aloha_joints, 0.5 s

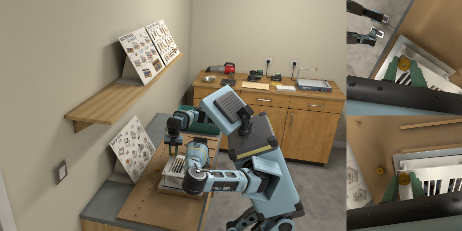R joints 121 30 -82 97 95 -99 -23, 512 -125 147, 1 1 -100, -100 0 -1, 26. L joints 129 31 -88 128 104 -91 20, 347 89 146, 1 1 -100, 98 22 1, 27. Torso joints 406. Base. Camera 330 1455 1141, 11 -90 -42, -99 -12 2
[2.260, 0.533, -1.530, 2.232, 1.810, -1.581, 0.351, 0.24, 2.109, 0.531, -1.437, 1.688, 1.650, -1.719, -0.399, 0.24, 0.406, 0.000, 0.000, 0.000]

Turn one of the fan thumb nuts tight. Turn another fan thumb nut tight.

[2.224, 0.525, -1.489, 2.227, 1.801, -1.613, -0.170, 0.00, 2.124, 0.532, -1.453, 1.679, 1.667, -1.707, 0.108, 0.00, 0.405, 0.000, 0.000, 0.000]
